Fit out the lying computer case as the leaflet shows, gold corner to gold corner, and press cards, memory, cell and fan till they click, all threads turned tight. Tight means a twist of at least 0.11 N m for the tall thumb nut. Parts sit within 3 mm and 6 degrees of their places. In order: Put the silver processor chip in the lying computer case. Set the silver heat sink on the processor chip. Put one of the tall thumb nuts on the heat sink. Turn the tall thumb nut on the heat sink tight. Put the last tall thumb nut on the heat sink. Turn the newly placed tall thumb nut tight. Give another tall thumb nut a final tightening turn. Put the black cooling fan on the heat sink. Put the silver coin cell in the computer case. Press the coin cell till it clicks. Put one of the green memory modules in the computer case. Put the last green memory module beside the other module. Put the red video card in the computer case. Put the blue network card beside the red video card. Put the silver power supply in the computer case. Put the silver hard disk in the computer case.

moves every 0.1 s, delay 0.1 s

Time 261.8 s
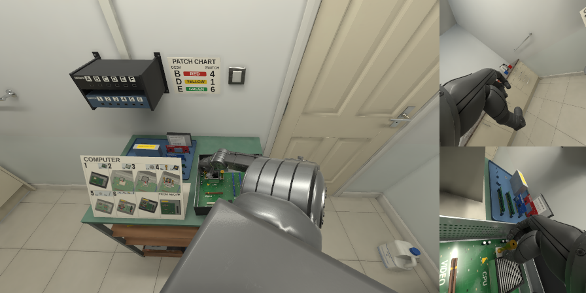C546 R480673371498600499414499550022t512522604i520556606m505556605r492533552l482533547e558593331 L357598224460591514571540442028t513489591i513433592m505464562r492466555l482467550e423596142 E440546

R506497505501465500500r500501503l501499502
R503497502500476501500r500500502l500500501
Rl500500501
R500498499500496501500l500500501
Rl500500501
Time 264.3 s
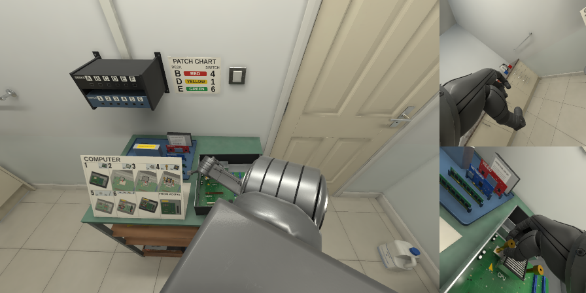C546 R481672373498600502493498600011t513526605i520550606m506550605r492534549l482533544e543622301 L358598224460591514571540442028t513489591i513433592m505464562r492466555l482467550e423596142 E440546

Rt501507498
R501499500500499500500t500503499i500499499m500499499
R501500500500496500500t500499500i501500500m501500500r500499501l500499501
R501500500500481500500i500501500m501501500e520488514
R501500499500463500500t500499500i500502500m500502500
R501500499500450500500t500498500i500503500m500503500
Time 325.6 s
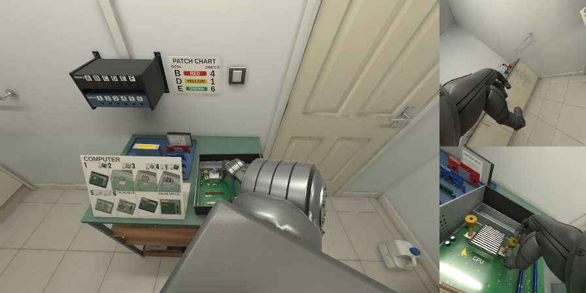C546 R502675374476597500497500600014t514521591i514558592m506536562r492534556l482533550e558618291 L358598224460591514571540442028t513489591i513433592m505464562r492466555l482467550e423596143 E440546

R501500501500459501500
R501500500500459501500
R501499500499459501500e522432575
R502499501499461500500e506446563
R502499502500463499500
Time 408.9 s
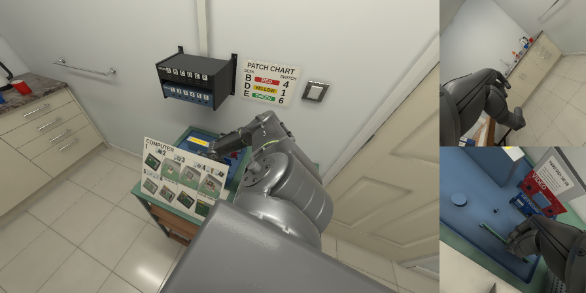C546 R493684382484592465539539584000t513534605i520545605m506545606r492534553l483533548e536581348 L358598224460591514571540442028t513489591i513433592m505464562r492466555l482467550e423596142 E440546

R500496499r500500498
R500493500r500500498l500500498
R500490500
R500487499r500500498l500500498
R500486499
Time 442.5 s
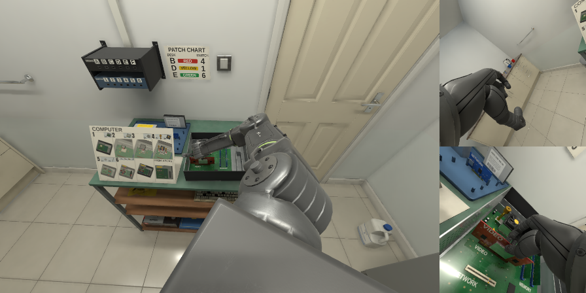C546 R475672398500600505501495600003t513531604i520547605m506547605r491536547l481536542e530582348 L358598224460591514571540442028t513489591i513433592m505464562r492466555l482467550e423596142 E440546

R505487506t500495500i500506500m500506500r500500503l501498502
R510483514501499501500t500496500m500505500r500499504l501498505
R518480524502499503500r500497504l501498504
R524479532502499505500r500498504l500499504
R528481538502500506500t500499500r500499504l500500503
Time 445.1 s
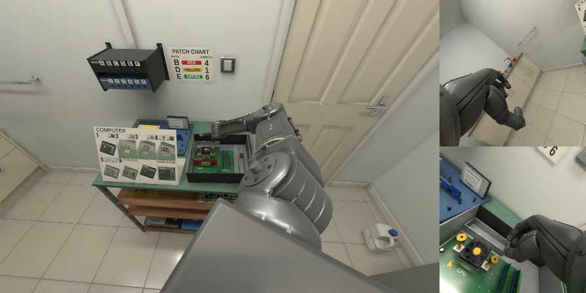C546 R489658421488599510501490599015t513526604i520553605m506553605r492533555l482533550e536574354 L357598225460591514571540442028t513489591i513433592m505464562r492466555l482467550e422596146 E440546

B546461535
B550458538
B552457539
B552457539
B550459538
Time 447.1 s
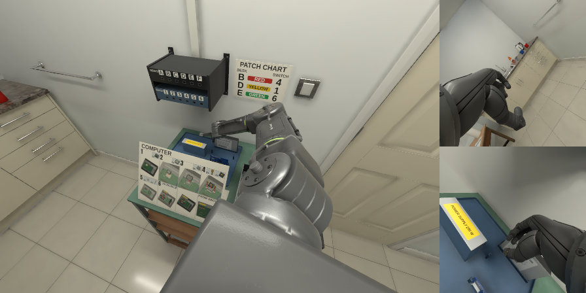C546 R490659420488599510501490600015t513526604i520553605m506553605r492533555l482533550e539574349 L358598224460591513571540442028t513489591i513433592m505464562r492466555l482467550e424596142 E440546

R509515479495512496500
R515524466492519494500
R518527460491523493500
R518524460493522493500
R516518466495518495500
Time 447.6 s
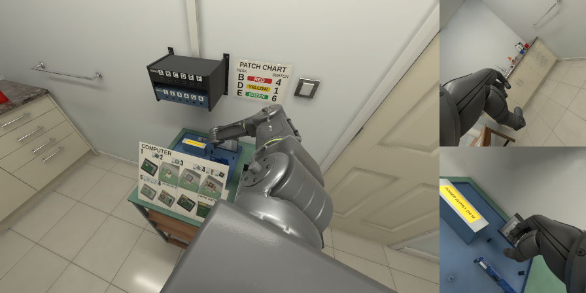C546 R495667409496600503523498597015t513526604i520553605m506553605r492533555l482533550e539577348 L358598224460591513571540442028t513489591i513433592m505464562r492466555l482467550e423596142 E440546

R511510478498511497500
hold
hold
hold
hold
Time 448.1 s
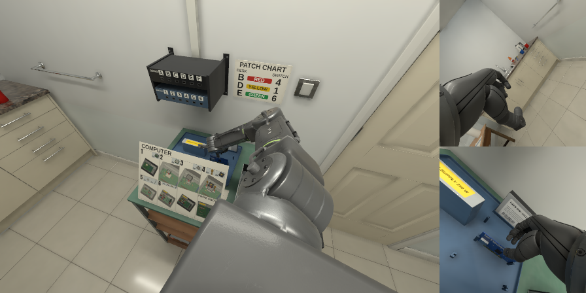C546 R499671402500600501535499594015t513526604i520553605m506553605r492533555l482533550e539578348 L358598224460591513571540442028t513489591i513433592m505464562r492466555l482467550e423596142 E440546

R500506499499500500500
R500513499
R500518499
R500516500
R500513499
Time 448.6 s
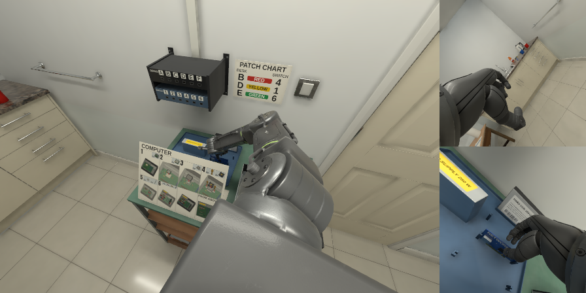C546 R498676402500600499535501594015t513526604i520553605m506553605r492533555l482533550e536582347 L358598224460591514571540442028t513489591i513433592m505464562r492466555l482467550e423596142 E440546

R501509499
hold
hold
hold
Rt500502500i500498500m500497500
Rt500504500i500495500m500495500
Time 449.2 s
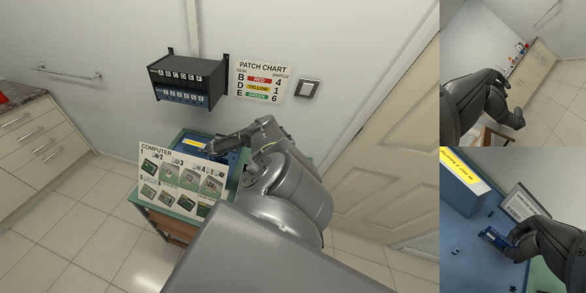C546 R498679402500600500535500594014t513526604i520552605m506553605r492533555l482533550e535584346 L358598224460591513571540442028t513489591i513433592m505464562r492466555l482467550e423596142 E440546

Rt500504500m500495500
Rt500504500i500495500m500494500
Rt500504500i500495500m500494500
Rt500504500i500495500m500494500
Rt500504500i500495499m500499499
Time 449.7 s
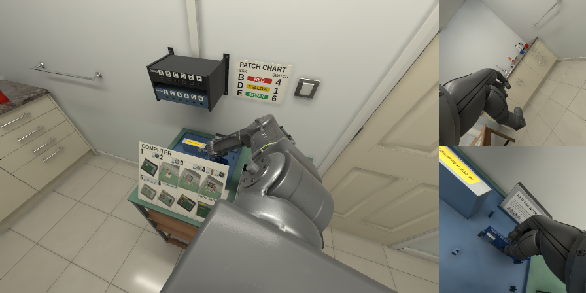C546 R498679402500600500535500594000t513532604i520545606m506545606r492533555l482533550e535584346 L358598224460591514571540442028t513489591i513433592m505464562r492466555l482467550e423596142 E440546

Rt500504500i500499500
Rt500503499i499497499m499496498
Rt501509497i498494498m499492498r500501498l500500499
Rt501514494i498491496m499490496r500500497l500500498
hold
R500499499r500500498l501500498
R500496499r500500498l501501498
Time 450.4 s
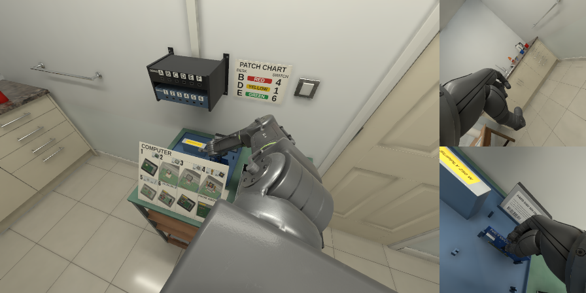C546 R498679402500600500535500594000t513534604i521543605m506543606r492534552l482533548e535583346 L358598224460591513571540442028t513489591i513433592m505464562r492466555l482467550e423596142 E440546

R500493499r500500498
R500487499r500500498l500500498
R500483498
R500480498r500500498l500500498
R500478499
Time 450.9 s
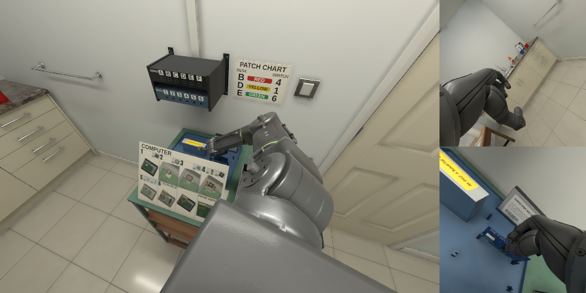C546 R498674402500600500535500594000t513533604i521543605m506543606r492534550l482533545e537580347 L358598224460591513571540442028t513489591i513433592m505464562r492466555l482467550e423596142 E440546

R496476501
R491473505500499500500t502514494i498494498m498493496r500501499l500501499
R483468508500498501500
R477462512500498502500
R471457514500497503500
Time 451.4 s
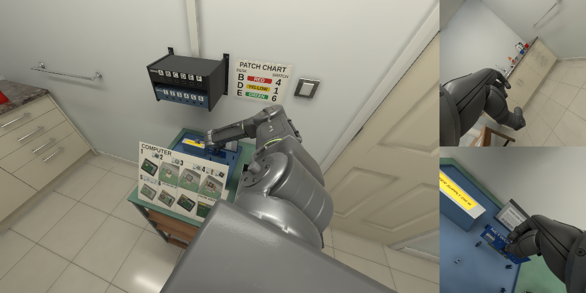C546 R493662405499600500533501594000t513534604i521543606m504543605r492534548l482535543e539575349 L358598224460591513571540442028t513489591i513433592m505464562r492466555l482467550e423596142 E440546

R470456515501497503500i497492497r500501499l500501499e491488506
R473459513502497503500
R479465511502497502500
R487477506
hold
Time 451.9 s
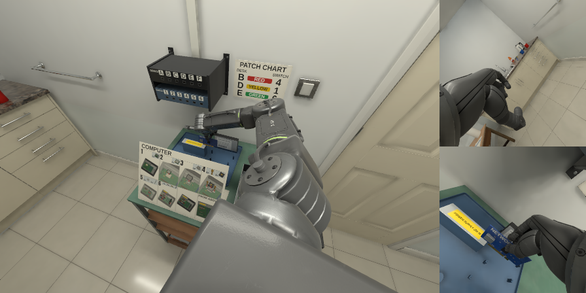C546 R482646411496600501529500596000t513534604i519543606m504543605r492535547l482535543e537571351 L358598224460591513571540442028t513489591i513433592m505464562r492466555l482467550e424596142 E440546

hold
hold
hold
B495503499
Rt501514494m501494497r499501500 B487508497
B477514495
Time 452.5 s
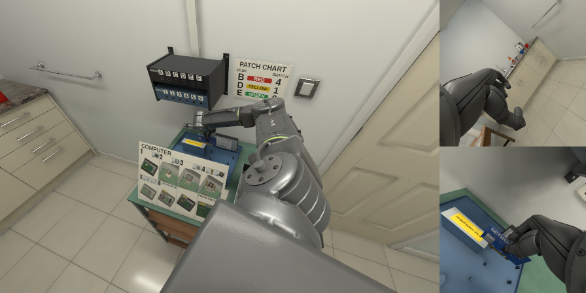C546 R482646410496600501529500596000t513534604i519543606m504543605r492536547l482535543e538570349 L358598223460591513571539442028t513489591i513433592m505464562r492466555l482467550e425596140 E440546

B467520494
B459525493
B452530491
B447533490
B443535489
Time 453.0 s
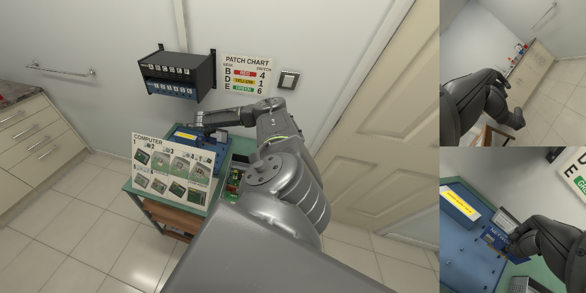C546 R482645410496600501529500596000t513534604i519543606m506543605r491536547l482535543e537570350 L358598224460591513571540442028t513489591i513433592m505464562r492466555l482467550e424596141 E440546

B441536489
B440537488
B441536489
B444535489
B448532490
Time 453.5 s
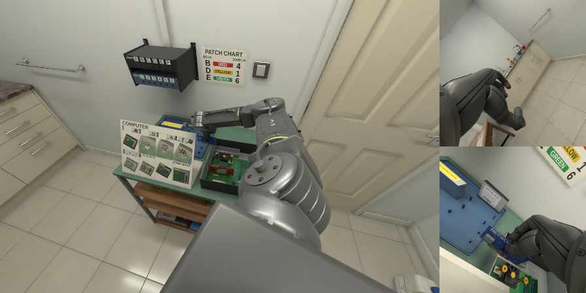C546 R482645411496600501529500596000t513534604i519543606m506543605r491536547l482535543e536571351 L358598224460591514571540442028t513489591i513433592m505464562r492466555l482467550e423596142 E440546

B454528491
B462523493
R500501502 B470518495
B479513496
B489507498
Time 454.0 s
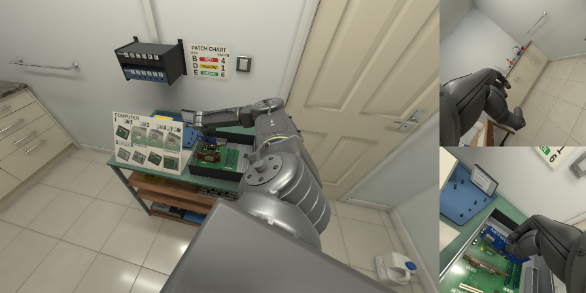C546 R481645411496600502529500596000t513534604i519543606m506543605r491536547l482535543e535571352 L357598224460591514571540442028t513489591i513433592m505464562r492466555l482467550e423596143 E440546

hold
hold
hold
hold
hold
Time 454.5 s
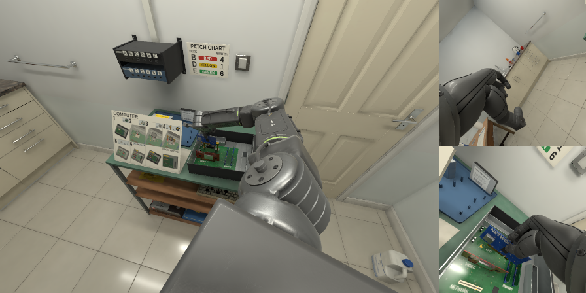C546 R482646410496600501529500596000t513534604i519543606m506543605r491536547l482535543e537571350 L358598224460591513571540442028t513489591i513433592m505464562r492466555l482467550e424596141 E440546

hold
hold
hold
hold
hold
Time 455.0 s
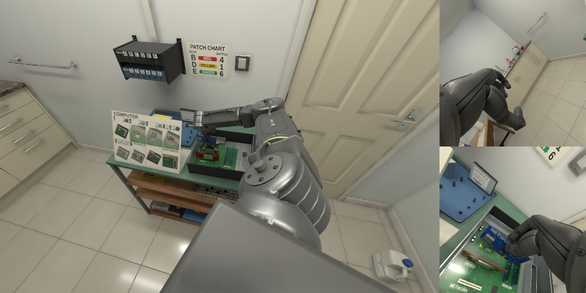C546 R482645411496600501529500596000t513534604i519543606m506543605r491536547l482535543e536571351 L358598224460591513571540442028t513489591i513433592m505464562r492466555l482467550e423596142 E440546

hold
hold
R500507492500498500500
R499518486500497500500m499495498
R497531477499495499500
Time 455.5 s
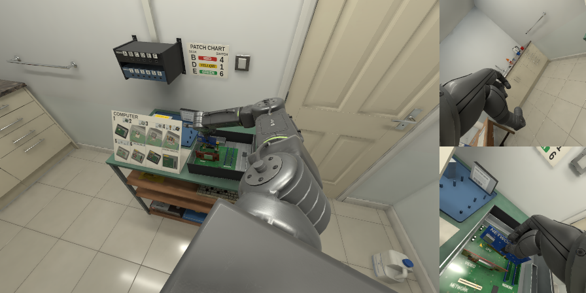C546 R482648409496600501528500596000t512534604i519543606m506543606r491536547l482535543e536571351 L358598224460591514571540442028t513489591i513433592m505464562r492466555l482467550e423596142 E440546

R497538471499494499500
R496541466499494498500
R496541465499495498500
R496536470499497497500
R497528477t501513495m499493497
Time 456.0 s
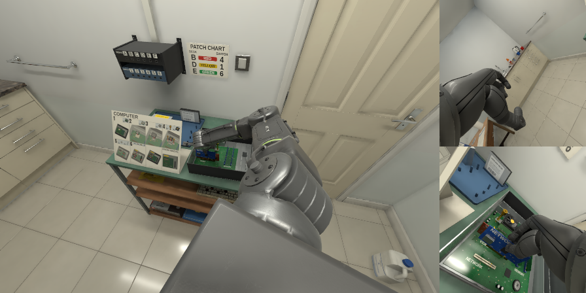C546 R480665396499600499520501598000t512534604i519543606m506543606r491536547l482535543e534579349 L358598224460591514571540442028t513489591i513433592m505464562r492466555l482467550e423596142 E440546

R498516487
R500507493
R501501498
hold
hold
hold
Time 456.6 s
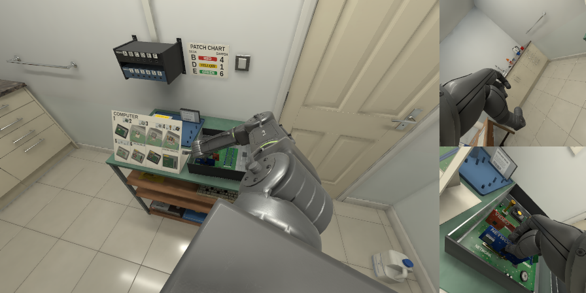C546 R479669393500600499520501598000t512533604i519543606m505543606r491536547l482535543e533581348 L358598224460591513571540442028t513489591i513433592m505464562r492466555l482467550e423596142 E440546

hold
hold
R500499500
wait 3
R501499499504499499500
R500499500508499498500
R500499500510499497500
R499500500510500497500
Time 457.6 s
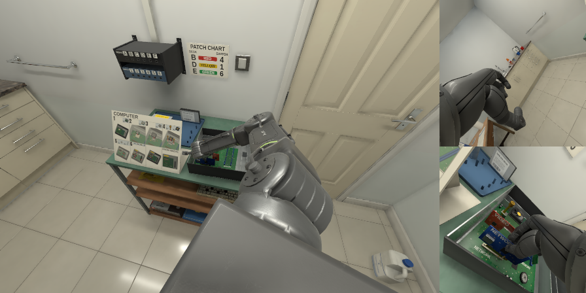C546 R479669394501600505519495598000t512533604i519543606m505543606r491536547l482535543e532582347 L358598224460591514571540442028t513489591i513433592m505464562r492466555l482467550e423596142 E440546

R500500499507500498500
hold
R501499499502500500500
hold
hold
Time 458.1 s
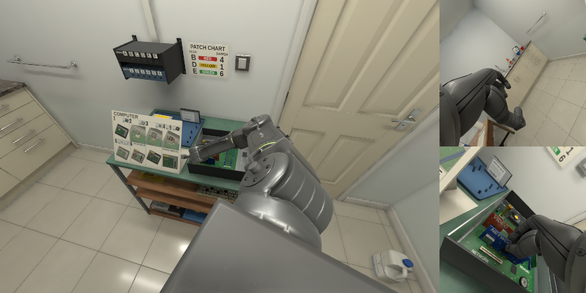C546 R479669394503599512519487597000t512533604i519543606m505543606r491536547l482535543e532584347 L358598224460591514571540442028t513489591i513433592m505464562r492466555l482467550e424596142 E440546

R501504498502500500500
R500509498503500500500
R500511498503500500500
R500509498
R501507499
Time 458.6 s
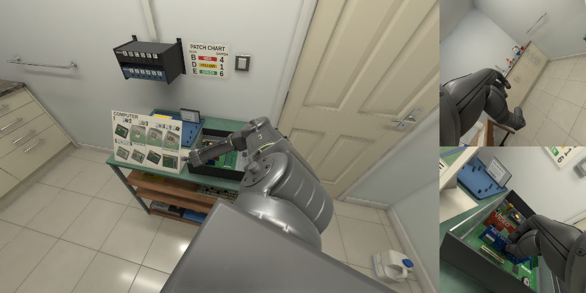C546 R479672394503599515519484597000t512533604i519543606m505543606r491536547l482535543e530586346 L358598224460591514571540442028t513489591i513433592m505464562r492466555l482467550e423596142 E440546

R501505499
R500504499
R501502499
R501501499
hold
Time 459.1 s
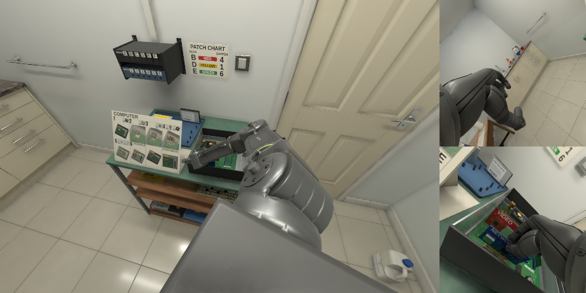C546 R479675394503599516519484597000t512534604i519543606m505543606r491536547l482535543e529587346 L358598224460591514571540442028t513489591i513433592m505464562r492466555l482467550e423596142 E440546

hold
R500501498t503524488i497487493m499488492l500499501
R500502497t506536477i495480489m498481487r500500501
R500504497t507539472i494479487m498479485e495501500
R500506498t507539471i494479487r500500499
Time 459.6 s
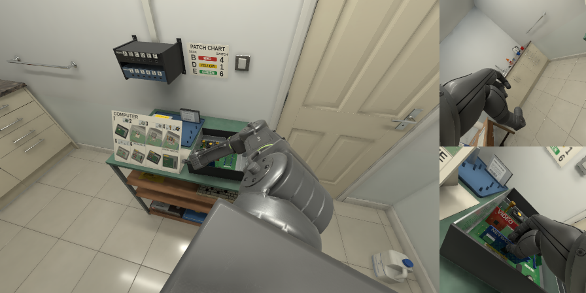C546 R479675393503599516519484597000t512535603i520542605m505542606r491536548l481535543e529587346 L358598224460591514571540442028t513489591i513433592m505464562r492466555l482467550e423596142 E440546

R500508498t507539472r500500499
R499509498t507538473l501501499
R499511497
R499513497
R499514498t508538472m497478484
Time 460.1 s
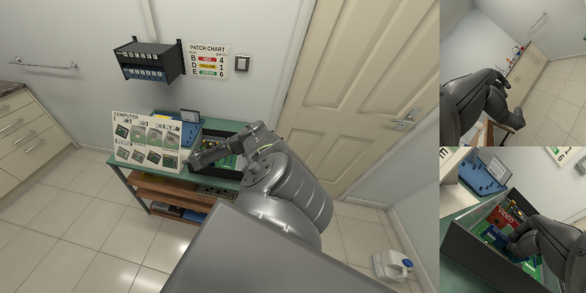C546 R479676394503599517519483597000t511535603i520542605m505543606r491536547l482535543e527588346 L357598224460591514571540442028t513489591i513433592m505464562r492466555l482467550e423596143 E440546

R498514498
R498514498
hold
R501507500
R501503501
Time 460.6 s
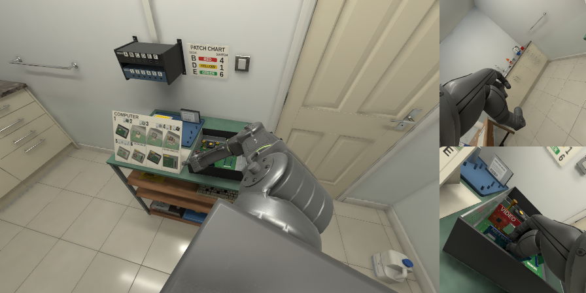C546 R478677394503599517519483597000t512535603i520543605m506543605r491536547l482535543e527589346 L358598225460591514571540442028t513489591i513433592m505464562r492466555l482467550e423596144 E440546

R502500502
R502498502
R501497501
hold
R501498499
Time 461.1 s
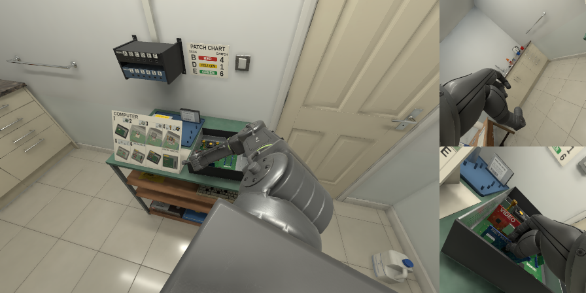C546 R479677393503599516519484597000t512535603i520542605m506542605r491536547l482535543e528588345 L358598224460591513571540442028t513489591i513433592m505464562r492466555l482467550e424596142 E440546

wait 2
R501498500t507537475i494480489m497480486
R501497501t505531481i496484491m498483489
R501496501t503524488i497488494m498487492
R501496501t502519492i497490496m499489494
Rt502516494i499492497m499491495
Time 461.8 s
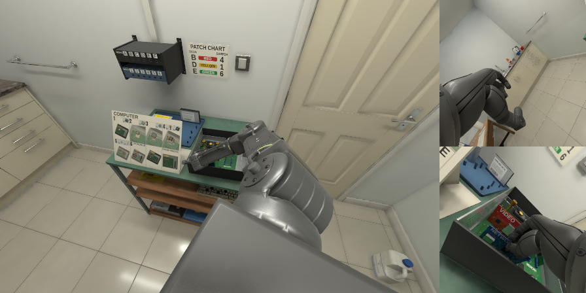C546 R479676393503599516519484597000t512534604i517543605m505543605r491536547l482535543e529588345 L358598224460591513571540442028t513489591i513433592m505464562r492466555l482467550e424596142 E440546

R502496500t502514494i501493497m500492495
Rt502513495i501494497m501493496
Rt501512496i500495498
Rt501511496i499496498m498494497
Rt500509497i499497499m499496498
